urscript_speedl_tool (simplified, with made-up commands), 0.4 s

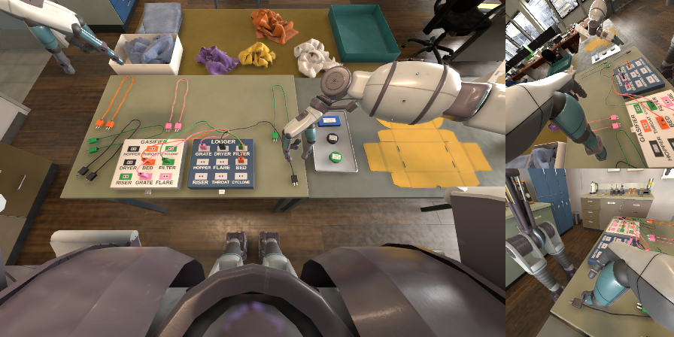R 162 558 268, 10 84 -52, -99 2 -16, 18, tips 22 31 153, 23 85 155, 9 54 93. L -468 350 469, 0 100 0, -97 0 -26, 85, tips 22 14 152, 22 -129 153, 8 -54 93. Base. Head 0 69. Camera 697, 0 93 36, 100 0 0

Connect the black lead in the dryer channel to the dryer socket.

right: speedl(in_tool([-0.086, 0.002, 0.138, -0.01, 0.02, 0.01]), a=5)
right: rq_move(215)
right: set_thumb([0.000, 0.000, 0.000])
right: set_index([0.000, 0.000, 0.000])
right: set_middle([0.000, 0.000, 0.000])
left: speedl(in_tool([0.000, 0.000, 0.000, 0.00, 0.00, 0.00]), a=5)
left: rq_move(72)
left: set_thumb([0.000, 0.000, 0.000])
left: set_index([0.000, 0.000, 0.000])
left: set_middle([0.000, 0.000, 0.000])
set_base([0.000, 0.000, 0.000])
set_head([0.00, 0.00])
